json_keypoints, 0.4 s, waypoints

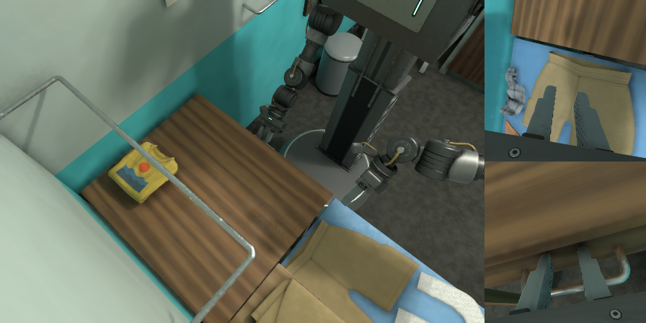R 350 -186 720, 76 9 -65, 3 -99 -10, 29. L 446 228 999, 64 -12 -76, -76 -2 -64, 22. Base. Camera 881 259 1882, -32 -33 -89, -70 71 -2
{"right": {"points": [259.5, -196.6, 797.3, 349.5, -161.5, 722.1, 351.2, -209.9, 717.2]}, "left": {"points": [369.2, 242.7, 1090.3, 430.2, 227.5, 986.0, 462.2, 228.6, 1013.0]}, "base": [0.0, 0.0, 0.000]}

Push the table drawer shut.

{"right": {"points": [272.5, -196.1, 797.2, 363.5, -161.9, 722.9, 364.8, -209.9, 718.0]}, "left": {"points": [370.4, 242.8, 1089.8, 431.3, 227.5, 985.4, 463.4, 228.5, 1012.4]}}
